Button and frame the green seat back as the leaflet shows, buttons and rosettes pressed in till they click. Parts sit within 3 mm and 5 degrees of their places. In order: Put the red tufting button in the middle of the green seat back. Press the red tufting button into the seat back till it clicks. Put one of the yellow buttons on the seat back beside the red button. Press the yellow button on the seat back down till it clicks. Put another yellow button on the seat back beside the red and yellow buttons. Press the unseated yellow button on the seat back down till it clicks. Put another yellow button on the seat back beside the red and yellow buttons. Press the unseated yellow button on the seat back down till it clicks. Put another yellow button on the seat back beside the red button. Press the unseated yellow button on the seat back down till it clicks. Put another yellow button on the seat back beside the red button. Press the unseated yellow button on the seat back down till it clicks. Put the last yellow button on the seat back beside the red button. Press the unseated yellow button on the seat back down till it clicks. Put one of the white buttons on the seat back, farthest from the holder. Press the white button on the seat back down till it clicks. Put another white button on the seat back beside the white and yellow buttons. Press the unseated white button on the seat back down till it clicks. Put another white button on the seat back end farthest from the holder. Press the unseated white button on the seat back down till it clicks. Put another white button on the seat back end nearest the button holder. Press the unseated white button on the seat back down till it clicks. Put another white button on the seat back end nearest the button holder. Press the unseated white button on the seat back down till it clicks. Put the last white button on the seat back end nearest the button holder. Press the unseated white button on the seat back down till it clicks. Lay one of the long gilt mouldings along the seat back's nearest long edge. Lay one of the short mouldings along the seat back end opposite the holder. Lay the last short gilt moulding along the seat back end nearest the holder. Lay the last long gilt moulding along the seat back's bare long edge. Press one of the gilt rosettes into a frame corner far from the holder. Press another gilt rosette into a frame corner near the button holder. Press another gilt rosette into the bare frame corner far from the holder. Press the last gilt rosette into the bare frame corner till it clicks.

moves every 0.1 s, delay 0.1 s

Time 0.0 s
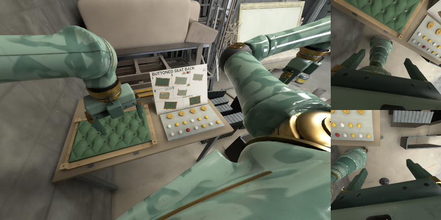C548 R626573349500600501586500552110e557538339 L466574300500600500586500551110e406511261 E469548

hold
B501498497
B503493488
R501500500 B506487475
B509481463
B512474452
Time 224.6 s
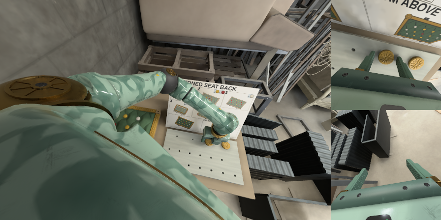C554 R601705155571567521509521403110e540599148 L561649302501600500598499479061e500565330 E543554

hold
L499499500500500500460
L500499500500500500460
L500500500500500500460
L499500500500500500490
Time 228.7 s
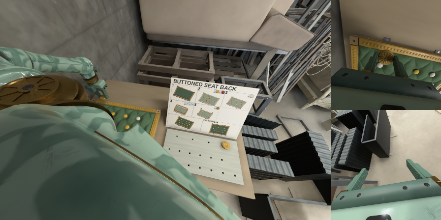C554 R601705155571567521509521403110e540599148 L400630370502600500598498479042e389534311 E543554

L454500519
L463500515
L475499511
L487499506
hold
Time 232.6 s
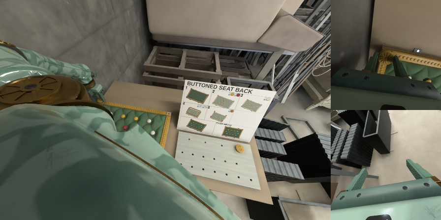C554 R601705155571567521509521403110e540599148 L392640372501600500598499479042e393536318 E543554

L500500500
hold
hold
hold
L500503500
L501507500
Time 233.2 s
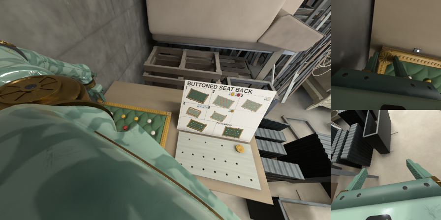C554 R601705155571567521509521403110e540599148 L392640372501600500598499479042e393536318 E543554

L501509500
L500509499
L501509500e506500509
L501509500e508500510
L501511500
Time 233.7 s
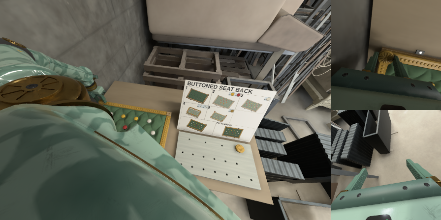C554 R601705155571567522509521403110e540599148 L392644372501600500598499479042e396537322 E543554

L501514500
L501514500
L501512500
hold
hold
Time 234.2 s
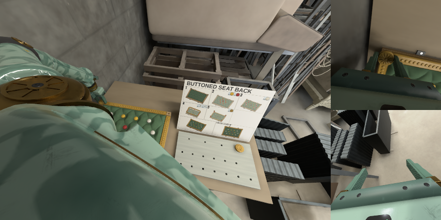C554 R600706155571567522509522403110e539600149 L391646373501600500598499479043e397538325 E543554

L500506500
L500500500500500501512
L500499500
hold
hold
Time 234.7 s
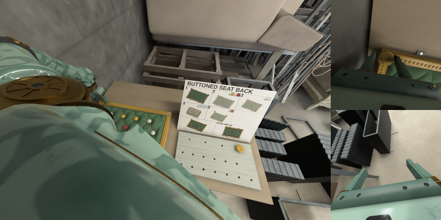C554 R601705155571567521509521403110e540599148 L392645372500600500598500479054e396537322 E543554

L500497500
L500488500e495492494
Re500500500 L503478498500501499503e490487488
L516476492500505500500
L530480486500509500503
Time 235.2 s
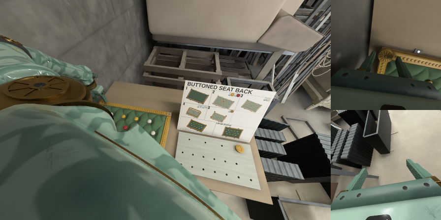C554 R601705155571567521509521403110e540600148 L393641371501600500598499479057e394534320 E543554

L541487482500512500500
L547496478500514500500
L549500478500514500500
L550500477500514499500e502501503
L550500477499515499500e502505504
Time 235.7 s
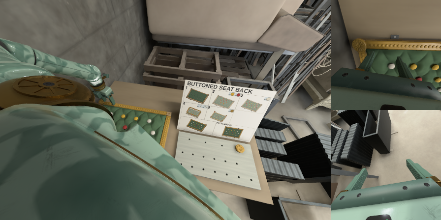C554 R601705155571567521509521403110e540599148 L414635361500600501590500457060e391528315 E543554

L550500478499515500503
L549501477500514500500
L549501477500514500500
L550500477499515500500
L549500477499515500500
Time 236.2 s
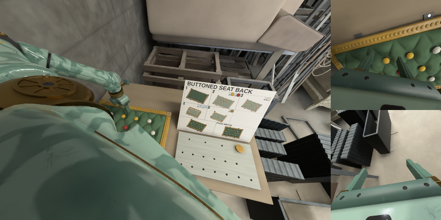C554 R601705155571567521509521403110e540599148 L441635349500600501575501434063e395532320 E543554

L549500477500514499500
L550500477500514499500
L550500477499515500500
L549500477499515500500
L549500478500514500500
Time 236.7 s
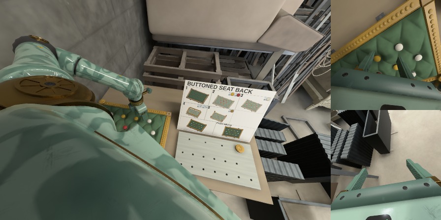C554 R601705155571567521509521403110e540599148 L469635336500600500554500416063e407541333 E543554

L550500477500514500500e545521524
L549500477500514500500e548518522
L549499478500515499500e550516518
L549500478500515499500
L549500477500514500500
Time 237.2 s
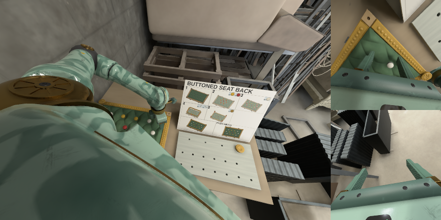C554 R601705155571567521509521403110e539599148 L495635323500600500529500404063e431552345 E543554

L549499477499514500500
L549499477500515500500
L549500477500515499500
L549500477500514499500
L548499478500514500500
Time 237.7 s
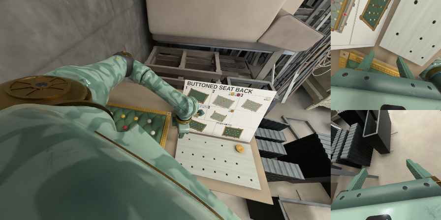C554 R601705155571567521509521403110e539599148 L522635311500600500501500400063e463559347 E543554

L545499479500513500500
L536500483500510499500
L524500489500507499500
L511499495500504499500
L503499498
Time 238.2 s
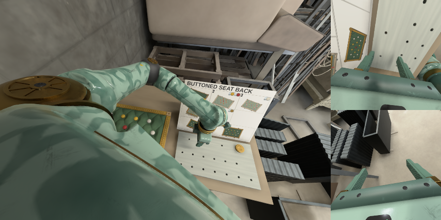C554 R601705155571567521509521403110e539599148 L543635301500600500480500402063e485562340 E543554

hold
L500500500
B501499500
B505491500
B511479500
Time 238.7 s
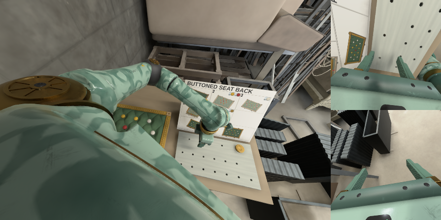C554 R601705155571567521509521403110e540599148 L545635300501600500478500402063e486562340 E543554

B517468500
B518466500
B515472500
B508486500
hold
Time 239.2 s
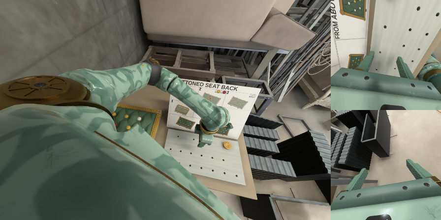C554 R600705155570568522509522403110e538599148 L544635300500600500479500402063e484562340 E543554

hold
hold
hold
hold
hold
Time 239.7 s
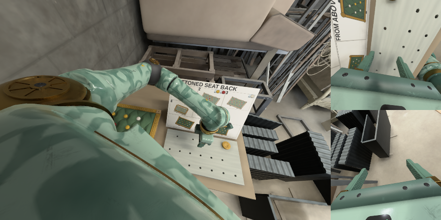C554 R600705155571567521509521403110e539599148 L544635300500600500479500402063e486562340 E543554

hold
hold
hold
L511500499
L523500498
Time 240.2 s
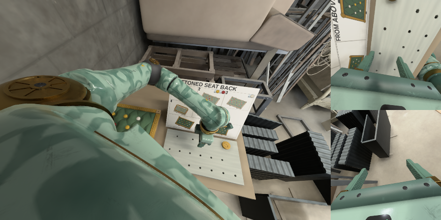C554 R601705155571567521509521403110e539599148 L544635300501600500479500402063e486562340 E543554

L537499496
L547499495
L550500495
L550500495500500499500
L548503495
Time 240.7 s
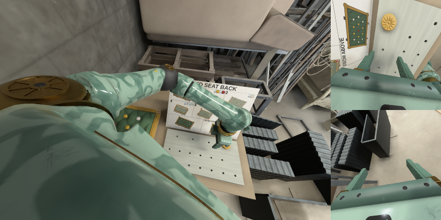C554 R601705155571567521509521403110e539599148 L565635298500600500479500402063e502562330 E543554

L544508495
L528514497
L511517499
L502512501
L500504500
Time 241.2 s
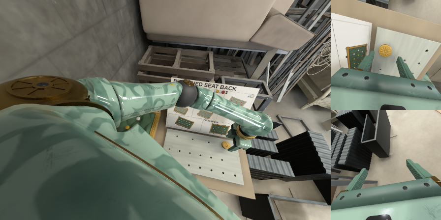C554 R600705155571567521509521403110e539599148 L583640296500600500479500402063e515566314 E543554

hold
hold
hold
hold
hold
L500509501
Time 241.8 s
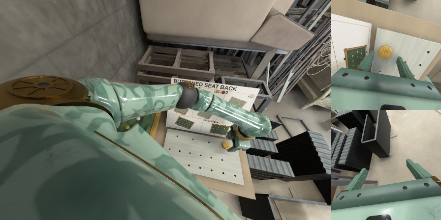C554 R601705155571567521509521403110e539599148 L584641296501600500479500402063e515566313 E543554

L501518501
L501519500
L500515500
L499508501
L500502500
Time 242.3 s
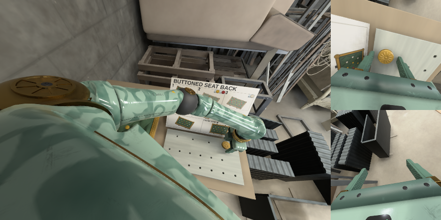C554 R601705155571567521509521403110e539599148 L584649297501600500479500402063e516570309 E543554

L500500500
L500500500500500500460
L500500500500500500460
L500499499500500500460
L500499500500500500490
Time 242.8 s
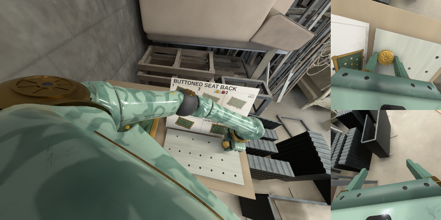C554 R601705155571567521509521403110e539599148 L584650297501600500479500402043e516570309 E543554

L500497500500500500490
L500487500500500500490
L499474500
L494461501
L487455502500500500500
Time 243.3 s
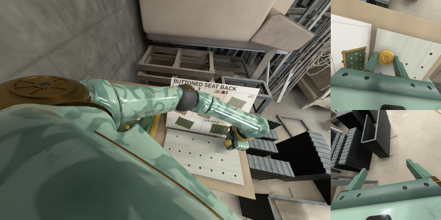C554 R601705155571567521509521403110e539599148 L584642296501600500479500402043e515568312 E543554

L470467504e478481537
L453485506
L444495508
L443499509
L443501510
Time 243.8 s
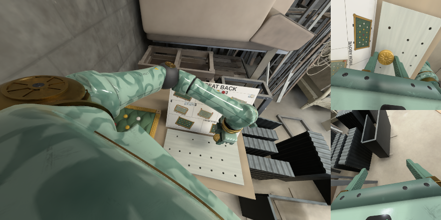C554 R601705155571567522509521403110e540599148 L563630300502600500479501402043e501560332 E543554

L443501511
L444501513
L444500515
L445501516
L445501518
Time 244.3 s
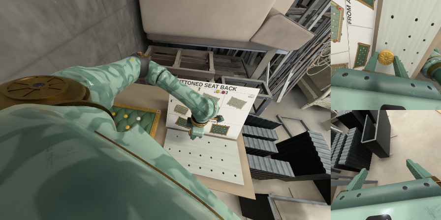C554 R601705155571567522509521403110e540599148 L533630307502600500479501402043e475559345 E543554

L446501521
L447501525
L451500529
L455500533
L461500539
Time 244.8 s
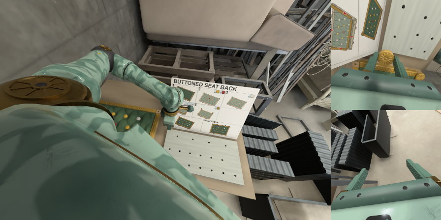C554 R601705155571567522509521403110e540599148 L505630320502600500479500402043e443554347 E543554

L468500545
L480500550
L491500551
L498499542
L501499528
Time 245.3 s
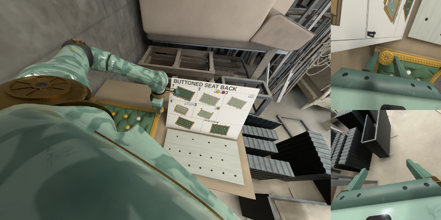C554 R601705155571567521509521403110e540599148 L493630346501600500479500402043e425547343 E543554

L502499514
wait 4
L500500500
hold
hold
L495510499
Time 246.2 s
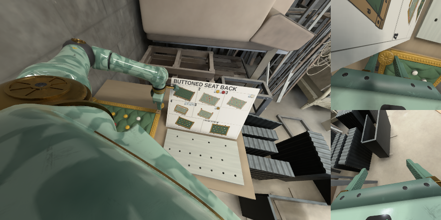C554 R601705155571567521509521403110e539599148 L494630351501600500479500402043e426547344 E543554

L491521499
L490523500
L492520500
L495512499501499500500
hold
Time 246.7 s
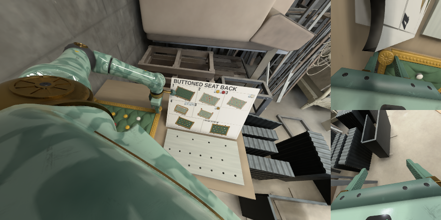C554 R601705155571567521509521403110e540599148 L490639351501600500479500402043e426550343 E543554

L500500500500500500500
hold
hold
hold
hold
L500503500
